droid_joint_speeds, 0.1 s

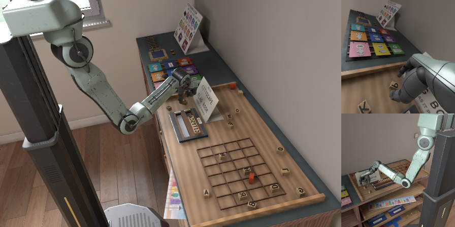R joints -27 12 98 22 -78 -11, 516 351 894, -18 18 -97, 71 71 0, 30, tips 19 22 149, 19 90 150, 8 52 88, -13 49 79. Torso joints 704. Base. Camera 280 -1024 1802, 9 81 -58, 98 -19 -12

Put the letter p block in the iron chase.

[-0.31, -0.20, 0.31, -0.88, 0.20, 1.16, 0.73, 0.000, 0.000, 0.000, 0.000, 0.000, 0.000, 0.000, 0.000, 0.000, 0.000, 0.000, 0.000, 0.000, 0.000, 0.000, 0.00]
